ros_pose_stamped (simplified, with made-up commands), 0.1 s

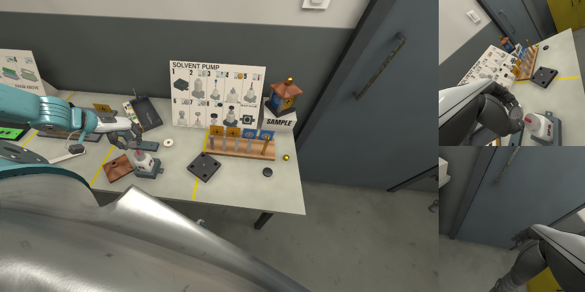R 553 -401 203, 0 0 -100, 98 -17 0, 96, tips 15 -12 123, 24 105 124, 6 106 125. L 268 475 193, 2 -1 -100, -94 33 -3, 28, tips 15 -25 125, 24 -67 126, 6 -68 125. Base. Camera 97 35 677, 51 29 -81, 49 -87 0
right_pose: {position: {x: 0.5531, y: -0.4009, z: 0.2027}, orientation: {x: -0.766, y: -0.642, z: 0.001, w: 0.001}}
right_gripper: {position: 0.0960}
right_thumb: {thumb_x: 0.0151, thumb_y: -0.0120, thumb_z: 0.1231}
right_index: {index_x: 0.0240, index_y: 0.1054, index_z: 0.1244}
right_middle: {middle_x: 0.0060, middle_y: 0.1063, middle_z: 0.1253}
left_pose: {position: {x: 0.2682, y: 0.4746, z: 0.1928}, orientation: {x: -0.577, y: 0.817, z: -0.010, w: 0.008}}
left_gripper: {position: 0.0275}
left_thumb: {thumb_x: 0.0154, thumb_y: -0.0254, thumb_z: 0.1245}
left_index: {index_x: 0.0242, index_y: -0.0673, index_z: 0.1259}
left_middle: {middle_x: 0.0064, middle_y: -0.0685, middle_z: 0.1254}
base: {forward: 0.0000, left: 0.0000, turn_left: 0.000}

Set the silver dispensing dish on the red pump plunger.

right_pose: {position: {x: 0.5530, y: -0.4008, z: 0.2028}, orientation: {x: -0.766, y: -0.643, z: 0.001, w: 0.000}}
right_thumb: {thumb_x: 0.0150, thumb_y: -0.0120, thumb_z: 0.1231}
right_index: {index_x: 0.0236, index_y: 0.1055, index_z: 0.1243}
left_pose: {position: {x: 0.2681, y: 0.4746, z: 0.1868}, orientation: {x: -0.580, y: 0.814, z: -0.009, w: 0.004}}
left_gripper: {position: 0.0128}
left_thumb: {thumb_x: 0.0164, thumb_y: -0.0391, thumb_z: 0.1215}
left_index: {index_x: 0.0230, index_y: -0.0605, index_z: 0.1236}
left_middle: {middle_x: 0.0063, middle_y: -0.0632, middle_z: 0.1239}
